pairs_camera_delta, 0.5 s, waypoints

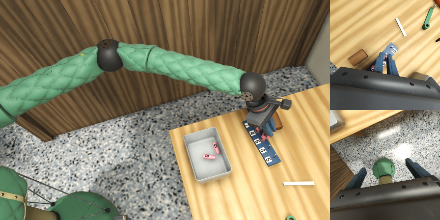R -82 338 598, 17 50 85, 11 85 -52, 110. L 365 72 863, 51 68 52, -65 71 -29, 11. Camera 956, -17 -49 -85

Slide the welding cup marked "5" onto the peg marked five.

R: position x=-1 y=+1 z=+0 rotation rx=+0.0 ry=+0.1 rz=+0.0 | L: position x=+21 y=+56 z=-17 rotation rx=+0.0 ry=+0.2 rz=-0.2 grip=-5
